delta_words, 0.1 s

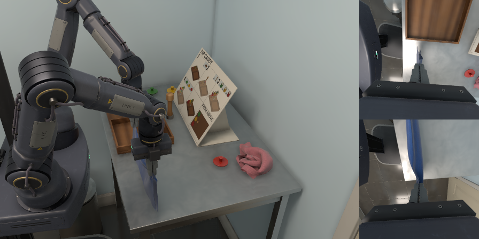R -70 718 777, -1 100 0, 95 1 31, 2. L -151 716 1028, 0 100 0, 95 0 31, 2. Base. Camera 900, 1 56 83, 100 -2 0

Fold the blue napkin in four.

R right 0 tipaway 0 open 1 L right 0 open 1 B500500500
